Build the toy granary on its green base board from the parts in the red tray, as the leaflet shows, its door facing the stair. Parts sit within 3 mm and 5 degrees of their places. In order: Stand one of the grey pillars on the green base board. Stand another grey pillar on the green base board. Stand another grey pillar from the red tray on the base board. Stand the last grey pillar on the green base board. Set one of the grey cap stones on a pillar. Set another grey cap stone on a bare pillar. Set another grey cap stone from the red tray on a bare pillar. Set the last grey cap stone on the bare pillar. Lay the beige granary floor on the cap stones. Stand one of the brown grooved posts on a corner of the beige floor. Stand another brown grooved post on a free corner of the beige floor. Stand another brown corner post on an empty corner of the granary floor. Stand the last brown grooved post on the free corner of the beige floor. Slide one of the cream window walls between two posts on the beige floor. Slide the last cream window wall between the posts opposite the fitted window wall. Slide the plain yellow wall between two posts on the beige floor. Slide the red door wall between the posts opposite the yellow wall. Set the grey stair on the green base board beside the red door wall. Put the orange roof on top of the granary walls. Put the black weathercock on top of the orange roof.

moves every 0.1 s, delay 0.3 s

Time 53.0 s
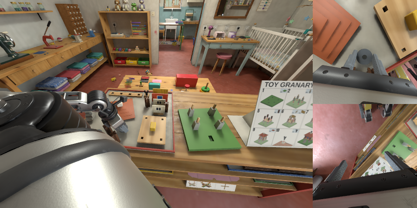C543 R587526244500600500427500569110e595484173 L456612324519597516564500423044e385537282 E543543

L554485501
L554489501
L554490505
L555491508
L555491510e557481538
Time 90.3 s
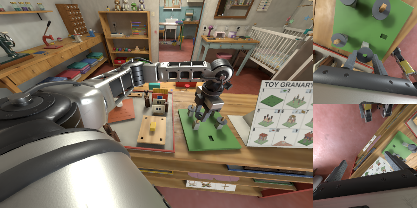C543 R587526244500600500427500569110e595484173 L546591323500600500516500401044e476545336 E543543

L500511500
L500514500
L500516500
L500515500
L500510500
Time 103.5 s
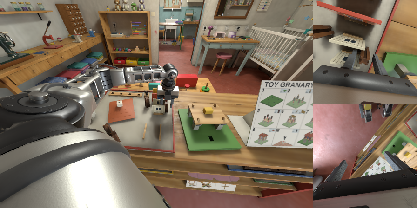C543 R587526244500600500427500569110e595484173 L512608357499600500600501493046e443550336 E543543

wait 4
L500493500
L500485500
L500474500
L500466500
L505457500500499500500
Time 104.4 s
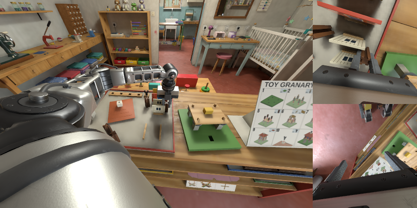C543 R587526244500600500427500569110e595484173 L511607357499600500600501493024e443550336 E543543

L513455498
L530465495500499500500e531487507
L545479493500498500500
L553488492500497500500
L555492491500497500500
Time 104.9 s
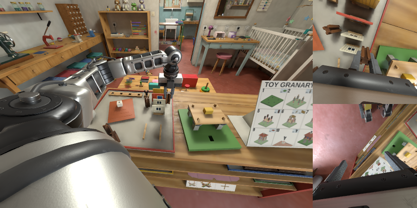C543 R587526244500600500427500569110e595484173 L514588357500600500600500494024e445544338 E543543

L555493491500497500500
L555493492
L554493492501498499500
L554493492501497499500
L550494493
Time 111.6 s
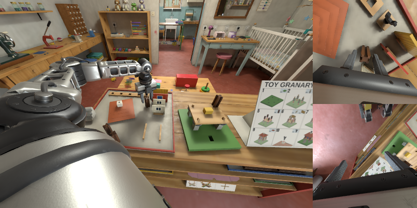C543 R587526244500600500427500569110e595484173 L482606368500600500590500544047e422542330 E543543

L500500500500500501460
L500500500500500501460
L500500500500500500465
hold
hold
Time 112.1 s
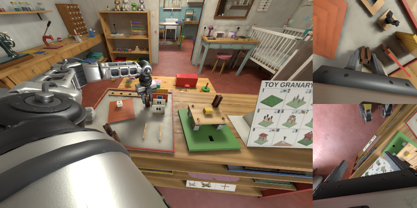C543 R587526244500600500427500569110e595484173 L482608368499600500590501544024e422543330 E543543

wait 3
L500493500
L500484500
L501474500500501500500
L503467499500502500500
L512459496500505500500
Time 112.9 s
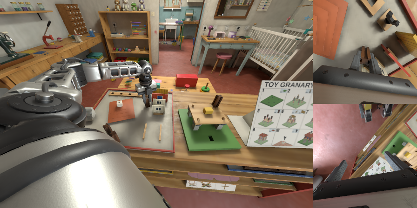C543 R587526244500600500427500569110e595484173 L482607368499600500590501544024e422542330 E543543

L522456493500508500500
L534462489500509500500
L543471485500509500500
L548481483500509500500
L550487483500509500500
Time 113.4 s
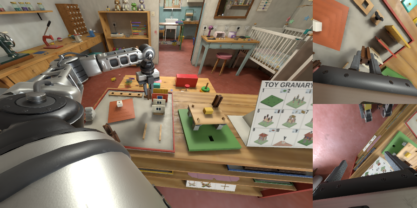C543 R587526244500600500427500569110e595484173 L486591367500600500592500540024e425539332 E543543

L552493483500508500500
L553495482500508500500e544499507
L553497481500509499500e544491505
L551497482500509499500e544491502
L548497484500508499500e544494499
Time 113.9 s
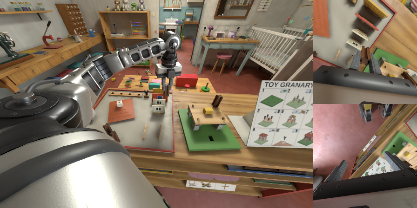C543 R587526244500600500427500569110e595484173 L513578357499600500598501522024e446541338 E543543

L543499486500507500500
L533502489500506500500
L522506492500504499500
L511507496
L504507499
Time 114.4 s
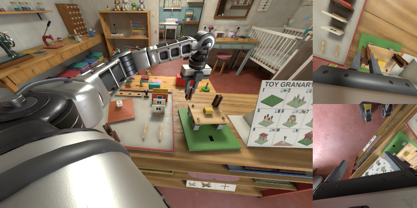C543 R587526244500600500427500569110e595484173 L537576349500600500600500508024e470537339 E543543

hold
hold
hold
L499508500
L499514500500501501500
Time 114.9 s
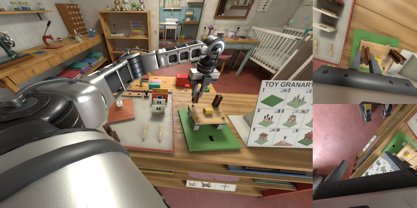C543 R587526244500600500427500569110e595484173 L546579346500600500600500503024e475539337 E543543

L500514500
L500510500
L500509500
L500509500
L500507500
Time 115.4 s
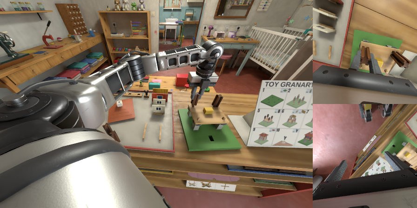C543 R587526244500600500427500569110e595484173 L546584346500600500600500502024e475540337 E543543

L500504500
L500502500
hold
hold
L500502500500499500515
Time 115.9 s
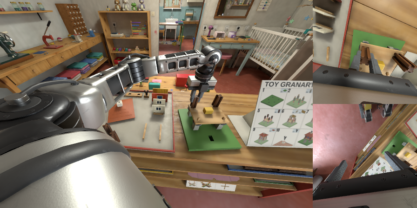C543 R587526244500600500427500569110e595484173 L546587346500600500600500502024e475542337 E543543

hold
hold
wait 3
L500490500
L498480500500501500500
L492470498500503500500
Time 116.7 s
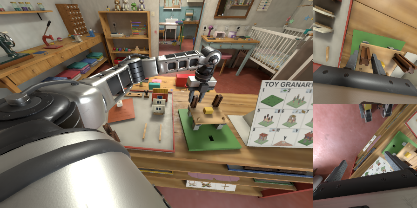C543 R587526244500600500427500569110e595484173 L546588346500600500600500503039e475542337 E543543

L483467495500505500500e485482505
L468477491500507500500e468483507
L453492488500509500508
L447504486500510500500
L447509486499510501500
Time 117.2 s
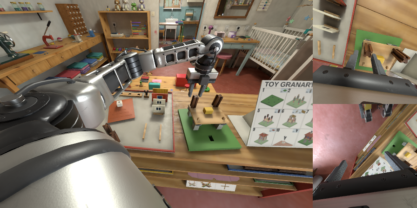C543 R587526244500600500427500569110e595484173 L542577345500600500600500499039e472537338 E543543

L448511486499510501500
L447511486500510500500
L447511486500510500500
L448511486499510501500
L448511486499510501500
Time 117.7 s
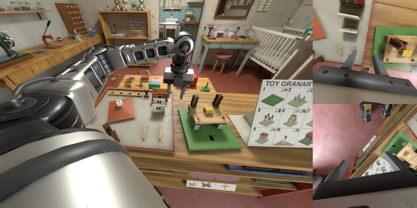C543 R587525244500600500427500569110e594484173 L515576338500600501598500481047e444536338 E543543

L448511486500510500500e446486468
L448511486500510500500e448481462
L448511486499510500500
L448511486499510501500
L448510487500509501500
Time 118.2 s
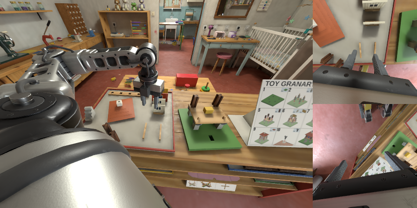C543 R587525244500600500427500569110e595484173 L487583331500600501593500463047e415533326 E543543

L447510488500509500500
L447511489500510500500e473479439
L451511490500509500500e482483444
L458510491500508500500e489486452
L469510491500506501500
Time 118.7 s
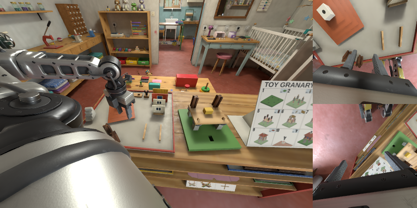C543 R587526244500600500427500569110e595485173 L458589324500600500585500447047e392521299 E543543

L480511492500504501500
L491510495
L497508498500501500500
L500505500
hold
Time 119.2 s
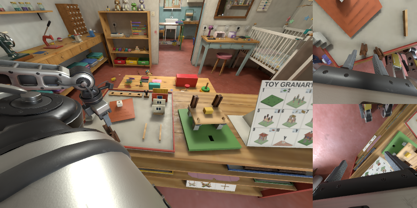C543 R587526244500600500427500569110e595484173 L439595318500600500577500436047e386514277 E543543

hold
hold
L499507500
L499515500500499501500
L500520500
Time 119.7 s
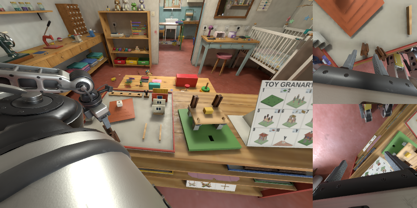C543 R587526244500600500427500569110e595484173 L438597318500600500577500436047e386514277 E543543

L500520500
L500516499
L500511500
L500505500
hold
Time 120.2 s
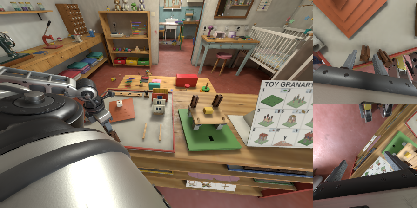C543 R587526244500600500427500569110e595484173 L438606318499600500577501436047e387515282 E543543

hold
L500500500500500500460
L500500500500500500460
L500500500500500500468
hold
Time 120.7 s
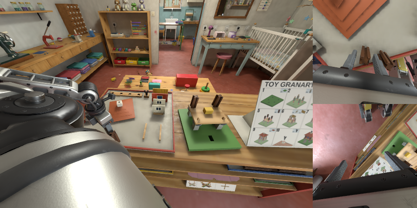C543 R587526244500600500427500569110e595484173 L438608318499600500577501436046e387515283 E543543

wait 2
L500493501500499500500e498503494
L501485502
L502475504500497499500
L505468507500496500500
L514461510500494500500
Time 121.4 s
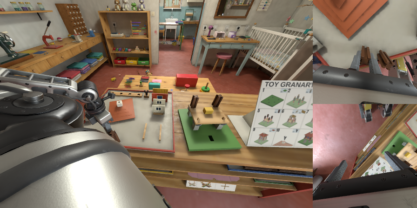C543 R587526244500600500427500569110e595484173 L438606318499600500578501437024e387516282 E543543

L524458511499493500500
L535461509499493500500
L544468506500493500500e512515546
L550475501500493500500e518520555
L553481497500493500500
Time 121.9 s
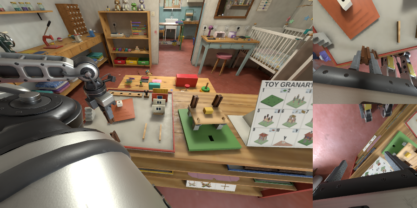C543 R587526244500600500427500569110e595484173 L445586323500600500584500445024e387516282 E543543

L554486493500492499500
L554489491499492499500
L554492494499492500500
L555495498500492500500
L556498501500492499500
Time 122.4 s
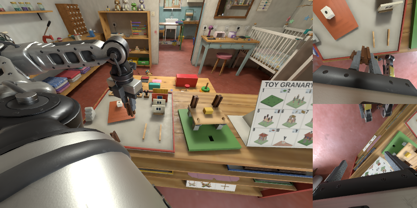C543 R587526244500600500427500569110e595484173 L473575321500600500590500457024e399526311 E543543

L556499502500493499500e564514529
L556500502500493500500e561508523
L556502502501492500500e559499516
L556502503501492499500e555492510
L556502503500493499500e550489506
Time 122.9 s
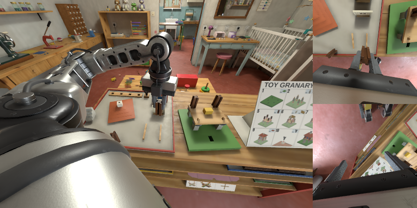C543 R587526244500600500427500569110e595484173 L499574321500600499595500469024e431538335 E543543

L556503503500493499500e550493502
L556502503500493499500e552499497
L556502503500492499500e551500493
L556503503500492499500
L556503504501493499500
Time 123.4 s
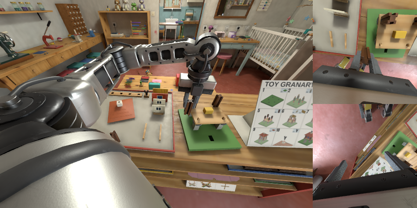C543 R587526244500600500427500569110e595484173 L533574322499600500599501484024e462534340 E543543

L555502504501493499500
L551502503500493499500
L545504503500494499500
L535506503501496499500
L525508503501497498500
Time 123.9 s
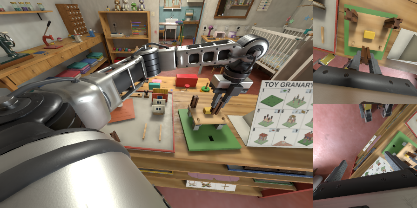C543 R587526244500600500427500569110e595484173 L562575324499600500600501499024e490533333 E543543

L513508502
L504508501
L500505501500500500500
hold
hold
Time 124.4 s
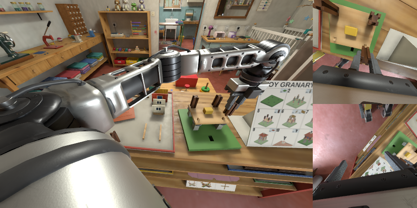C543 R587526244500600500427500569110e595484173 L576579324501600500600499505024e504532323 E543543

L500500500
L500501500
L500507500
L500513500
L500513501
L500510501
L500508500
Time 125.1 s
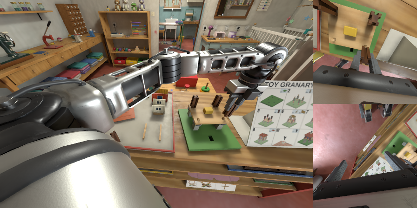C543 R587526244500600500427500569110e595484173 L576581324500600500600500505024e504534323 E543543

L500509499
L500508500
L500505500
hold
hold
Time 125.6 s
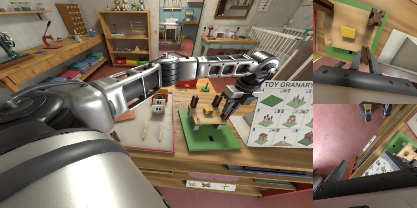C543 R587526244500600500427500569110e595484173 L576587324500600500600500505024e504537323 E543543

L500501500500501501515
hold
L500500500500500500500
hold
hold
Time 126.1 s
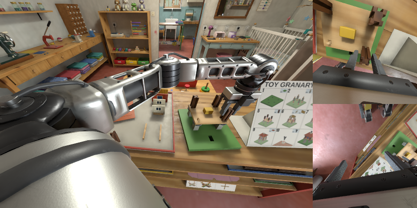C543 R587526244500600500427500569110e595484173 L576588324500600500600500504039e504537323 E543543

hold
L500491500
L498481500
L489473498499498500500
L477472496497496500500
L462483494496494499500
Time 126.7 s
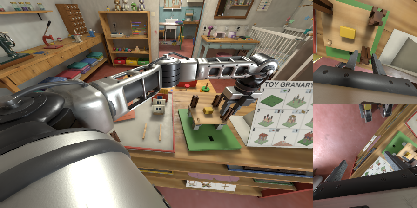C543 R587526244500600500427500569110e595484173 L576587324500600500600500504039e504536323 E543543

L450498493495493499508
L445506492494492500500
L445508491494492500500
L444509491494492500500
L444509491494492500500
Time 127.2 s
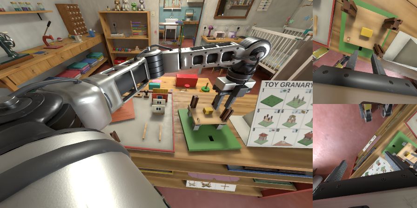C543 R587526244500600500427500569110e595484173 L561577322502600495599499512046e489535333 E543543

L444509492494492499500
L445509492494492499500
L445509491495492499500
L445508491495493499500
L445508491494493499500
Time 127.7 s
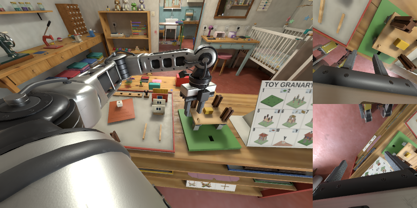C543 R587526244500600500427500569110e595484173 L531581318505599486596499527047e459541339 E543543

L446508492494492498500
L446508492495492498500
L446508492495492498500
L445508492495492498500
L445508493495492498500
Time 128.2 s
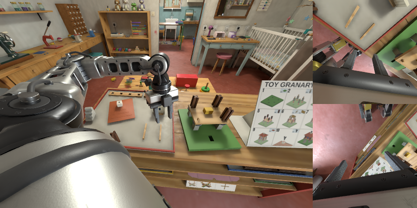C543 R587526244500600500427500569110e595484173 L501585313511597477591500541047e424538331 E543543

L445508493496492498500e459467440
L446507493496493498500
L451507493496493498500
L456508494496493498500
L467510496497495498500
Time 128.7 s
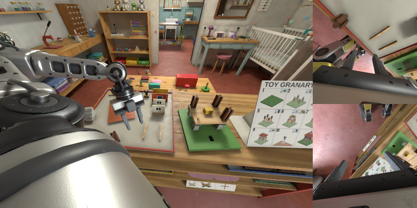C543 R587526244500600500427500569110e595484173 L472590309519594472584500554047e395521304 E543543

L477511498499497499500
L488510499
L496508500
L500504500499500501500
hold
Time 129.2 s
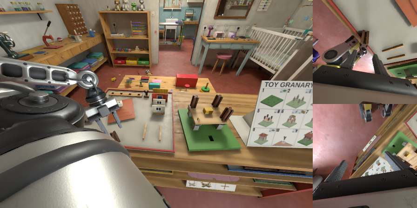C543 R587526244500600500427500569110e595484173 L452595307526591469578499563047e388511283 E543543

L500500500500500500500
hold
hold
L500507500
L500515500e500506507
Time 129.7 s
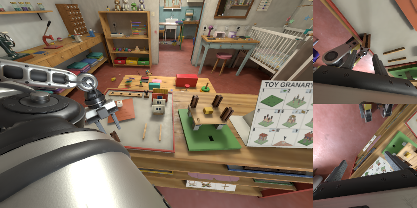C543 R587526244500600500427500569110e595484173 L450597306526591468578500563047e388511283 E543543

L500520500
L500520500
L499516500
L500511500
hold
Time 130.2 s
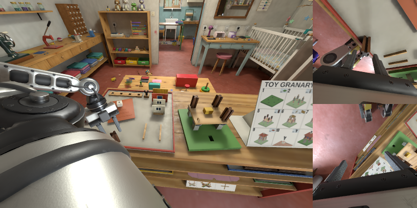C543 R587526244500600500427500569110e595484173 L450601306526591468578500563047e388513286 E543543

hold
L500500500
L500500500500500500460
L500500500500500500460
L500500500500500500460
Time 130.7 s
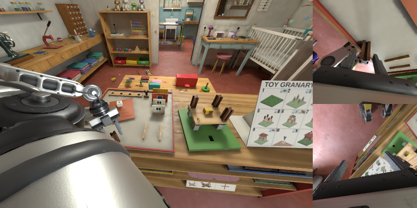C543 R587526244500600500427500569110e595484173 L450607306526591468578500563047e389514290 E543543

L500500500500500500490
L500500500500500500490
L500500500500500500490
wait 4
L501493500
L503486500500501500500
L510480501500504500500
L520476503500506500500
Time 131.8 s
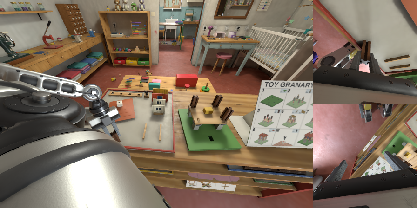C543 R587526244500600500427500569110e595484173 L450607306526591468578500563023e389514290 E543543

L534476506500508500500e506515524
L544479507500509500500
L549484509500509500500
L551487509500509500500
L552488508500509500500
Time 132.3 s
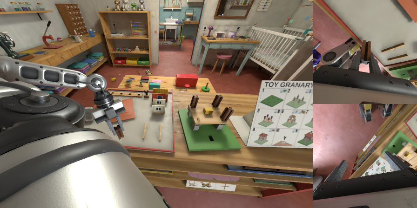C543 R587526244500600500427500569110e595484173 L459597308523591467582500557023e390516293 E543543

L552488508500509500500
L552488508500510499500
L551488508500510499500
L551488508500509499500
L552489509500509500500e557512527
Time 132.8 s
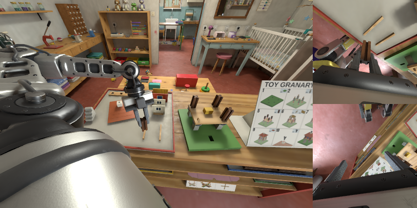C543 R587526244500600500427500569110e595484173 L484589312517592463590501543023e407531320 E543543

L552489509500509500500e560506522
L551488508501510500500
L551488508501510499500
L551489508500509499500
L547491508500508500500
